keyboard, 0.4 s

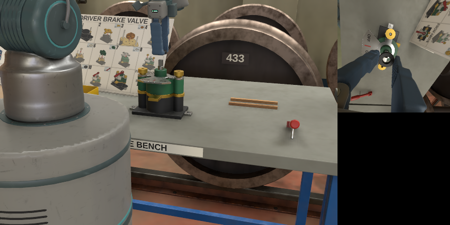R -17 200 1153, 4 99 12, 27 -12 96, 36. Camera 1251, 0 33 94, 100 -1 0

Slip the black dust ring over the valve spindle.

> f9 x6
